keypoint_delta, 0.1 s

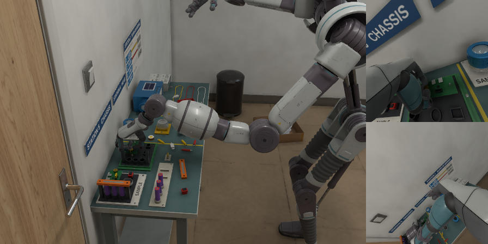R 70 434 1591, -53 51 -67, -62 30 72, 119, tips 21 -14 152, 30 130 154, 6 130 155. L -232 970 1344, 0 100 1, 98 -1 19, 4, tips 24 -39 133, 27 -73 136, 9 -54 93. Base. Camera 1807, 0 52 85, 100 1 0

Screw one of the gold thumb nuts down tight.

R500500500 L501499500494500498503500500t500496500i500499500m500500499 B500500500
